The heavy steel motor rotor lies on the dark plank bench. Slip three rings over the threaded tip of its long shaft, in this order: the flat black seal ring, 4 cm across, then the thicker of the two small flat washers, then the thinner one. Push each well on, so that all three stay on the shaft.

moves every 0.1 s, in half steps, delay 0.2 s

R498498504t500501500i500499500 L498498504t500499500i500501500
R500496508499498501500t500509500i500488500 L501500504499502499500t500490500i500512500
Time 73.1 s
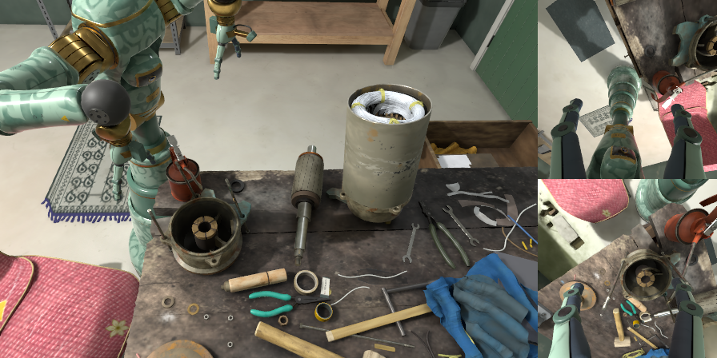C550 R443627352500600500544500590083t500451596i500549597e382597363 L482612424500600500456500410083t500550596i500451597e486579487

R502492514494492503500t500512500 L508504506497508494500t500488500i500512500
R506488527490482507500t500511499i500490499 L518510508496516490500t500489500i500511500
R511482544484474512500t500508499i500492499 L529516511493524484500t500492500i500510500
R516480556478464515500t500506500i500496500 L541522514494534479500t500494500i500510500
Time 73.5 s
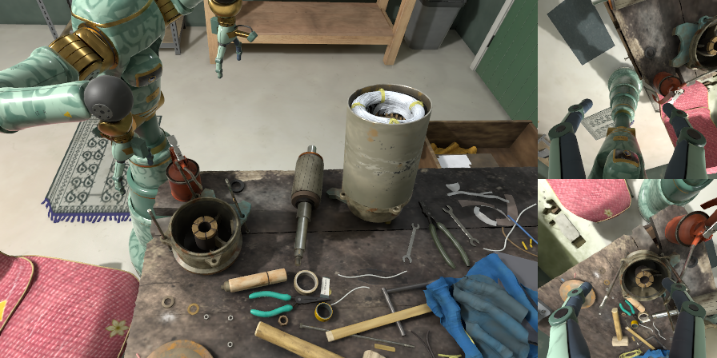C550 R444626354498600497541503591067t500461597i500538597e383596363 L483612424503600499452500412067t500539597i500462597e486580487

R520480563475456518500t500501501i500497500 L550526516492542474500t500495500i500504500
R522484564477452522500t500508501i500479498 L553528516492544474500t500495500i500504500
R525490565478452523500t500499500i500498500e556452522 L555530518494546473500t500500501i500509499
R526496560478450523500t500501499 L557530518494548473500t500485498i500530491
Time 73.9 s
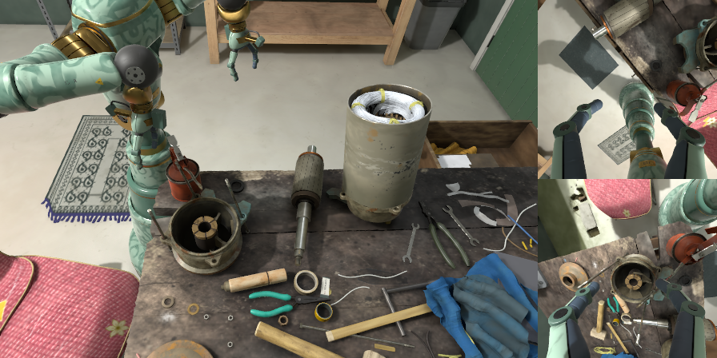C550 R448622365490597480512521597054t500467597i500532597e389590365 L493617426518598491431506428050t500531597i500470597e489582492

R528500559481450523500 L557530518494548473500t500498500i500499500
R528508556482450525500 L559532519494548473500t500501499i500496501
R531512553482450525500 L559532519494550473500t500505500i500485503
R532516552482450525500 L559532519494550470500
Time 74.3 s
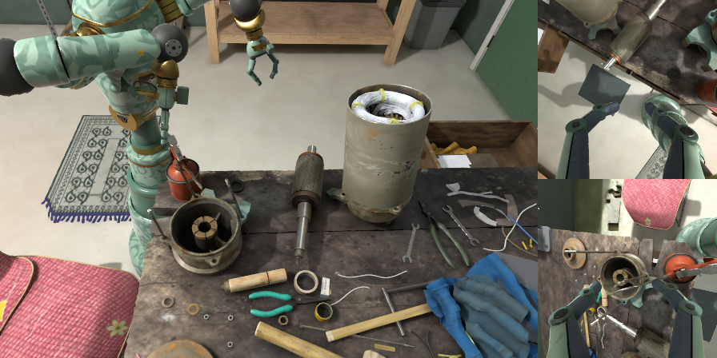C550 R454622377484590460472534590050t500469596i500530597e400581369 L506624429531592478413519455030t500524597i500483596e493588501

R532520552483450526500e568480538 L559532519494548470500i500495500
R532524552485450525500 L560532518493548471500
R532526549485450525500 L562532519493548471500e503538541
R534528548483450526500 L556530516494544473500e500532535
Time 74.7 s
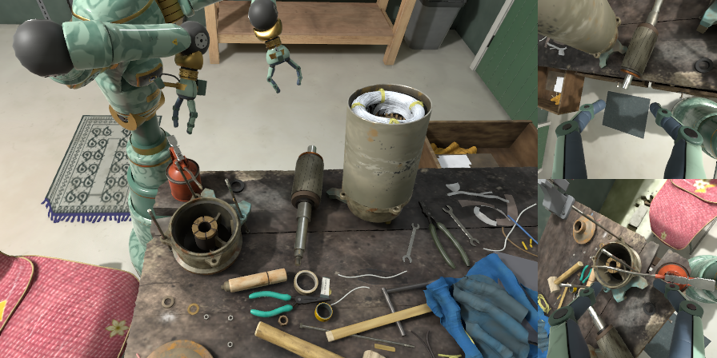C550 R461626387485581443435535567051t500469596i500531597e414576376 L519631433539583461408537487044t500528597i500473597e495596511

R535530547482452528500 L548526513494538476500
R535530547481452526500 L536520510494528481500
R535530547482452525500 L522512506495518488500
R535530549479452525500 L508504503497510494500
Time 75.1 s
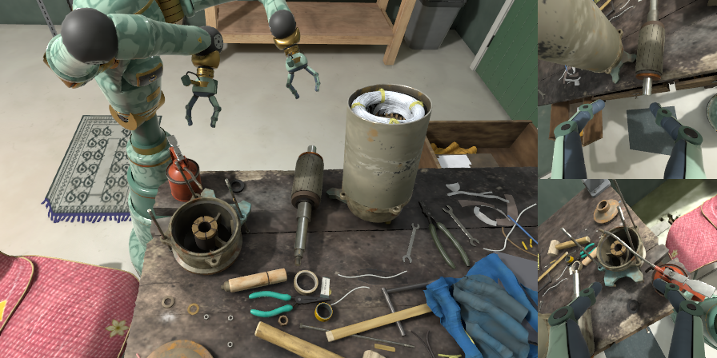C550 R469632397494571429410526534051t500469596i500531597e429576385 L531637436540574445416554512044t500528597i500473597e495604519

R535532549478452523500 L500500500
R532528546478456520500
R528522542478462518500
R521516532483470514500
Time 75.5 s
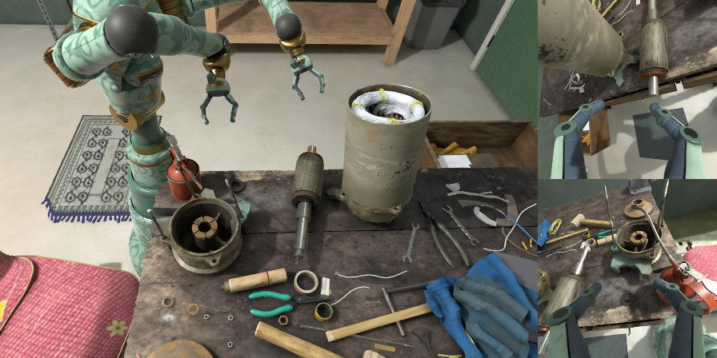C550 R478639408509559420401511497051t500469596i500531597e442579397 L534639436539571441419557516044t500528597i500473597e495606521

R512510522488480508500
R505504512493490504500
hold
hold
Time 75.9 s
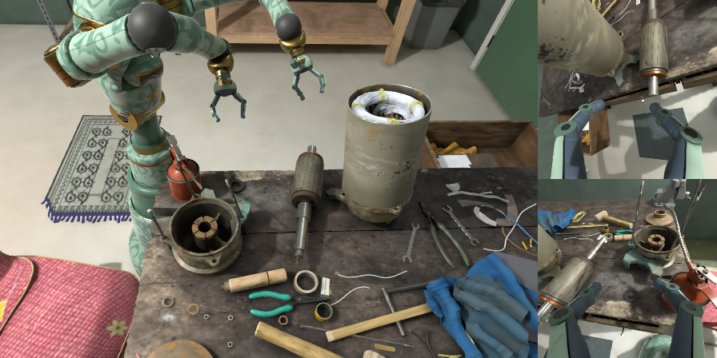C550 R482642414520550416403500477051t500469596i500531597e448582406 L534639436539571441419557516044t500528597i500473597e495606521

hold
hold
R496498498
R494498497 L493496498
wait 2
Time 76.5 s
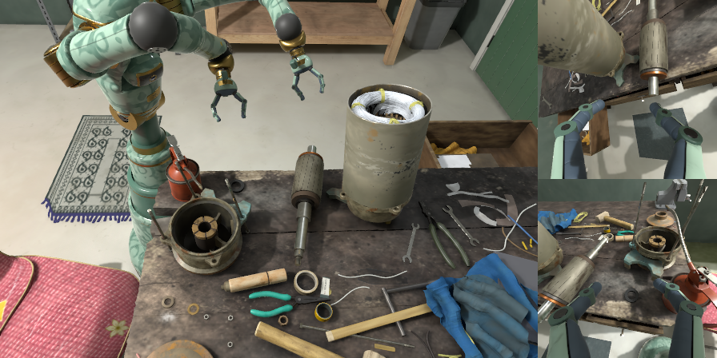C550 R483642414520550416403500476051t500469596i500531597e449582407 L534639436539571442419557516044t500528597i500473597e495606521

R496498498
hold
L496500498
R497506500e503512497 L496508498e503518497
R497520500e505534490 L496520498e506542497
R497536500e506554483 L497534500e506562497
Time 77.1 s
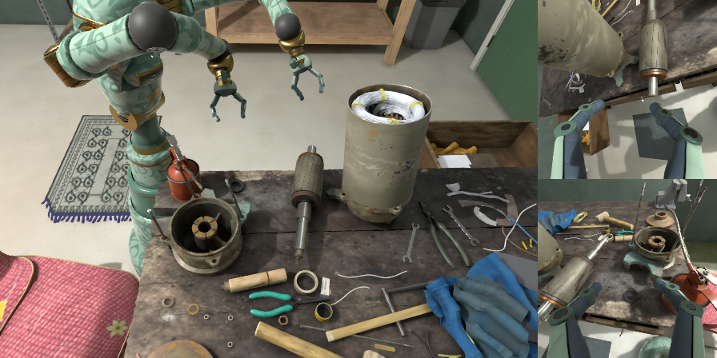C550 R482642414520550416403500476051t500469596i500531597e448582406 L533639436539571441419557516044t500528597i500473597e495606521

R496546498e508566482 L499546499e506572497
R496554498e511570482 L497554500e506576497
R497552500e512566486 L497552500e506570497
R497542500e507554490 L497542500e504556496
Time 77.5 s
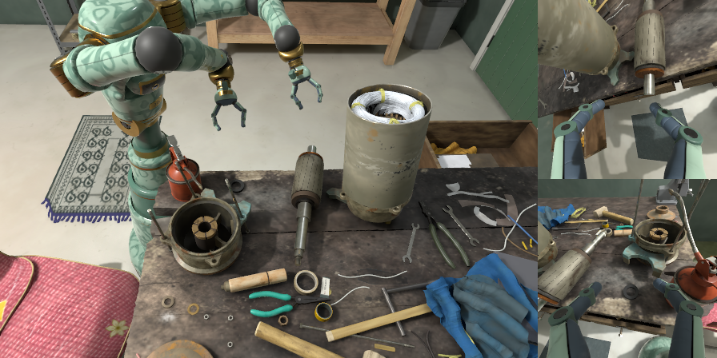C550 R482651414520550416403500476051t500469596i500531597e450592404 L534648436539571442419557516044t500528597i500473597e496618521

R496536498e505548490 L496536498e504552496
R496536498e505548490 L496536498e504552496
R499536499e505550490 L497536500e504552496
R499540499e505554490 L497538500e504556496
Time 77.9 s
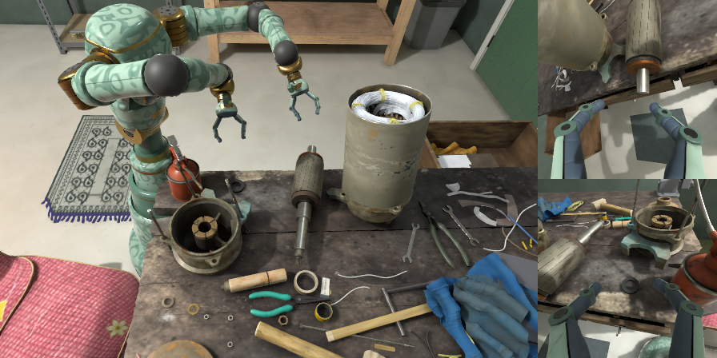C550 R482660414520550416403500476051t500469596i500531597e452605401 L534657436539571442419557516044t500528597i500473597e497631521

R497544500e506558489 L496542498e504562496
R496540501e506556489 L496540498e506562495
R494530500e503544492 L496528498e506556495
R496514498 Le504538493
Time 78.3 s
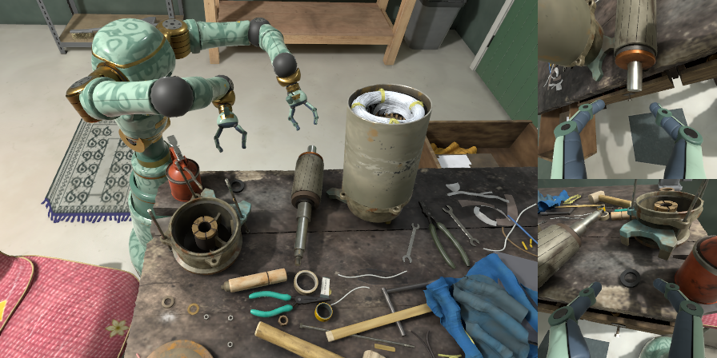C550 R482670414520550416403500476051t500469596i500531597e453616399 L534667436539571442419557516044t500528597i500473597e498643521

hold
L496498501
hold
R497500500
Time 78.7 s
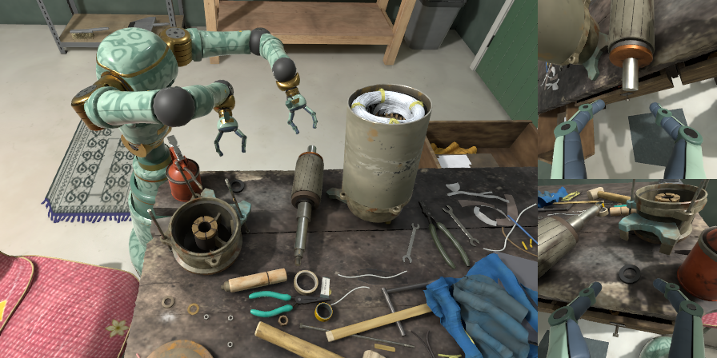C550 R482672414520550416403500476051t500469596i500531597e453622398 L533669436539571441419557516044t500528597i500473597e498651520

Lt500499500i500501500
R497502494 L499504493
R499508484e496494496 L501510486
R502516470e493486498 L502520476499498499500
R506522459e489478497 L506530465499496499500
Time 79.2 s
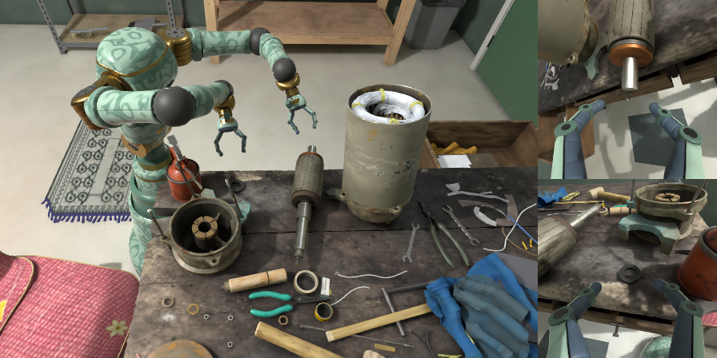C550 R482672414520550416403500476051t500469596i500531597e453622398 L534669436539571442419557516043t500527597i500473597e498651520

R506526451e489488491 L509534459
R506526448 L508532462500498500500
R506522456 L508528471
R504516469 L508522479
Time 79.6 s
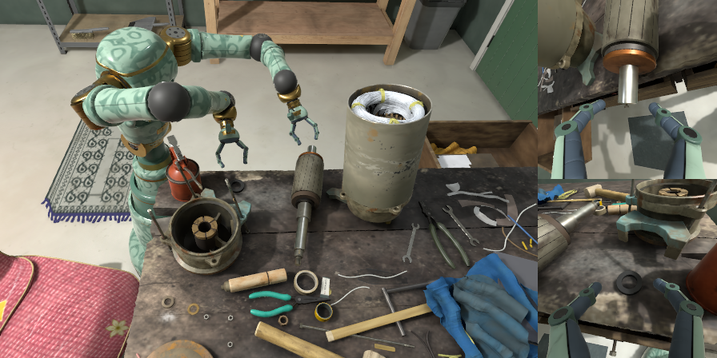C550 R484677406520550416403500476051t500469596i500531597e451618397 L535675429540571442419557514043t500527597i500473597e500653514

R501508483 L506514486
L503508492
R496500498
hold
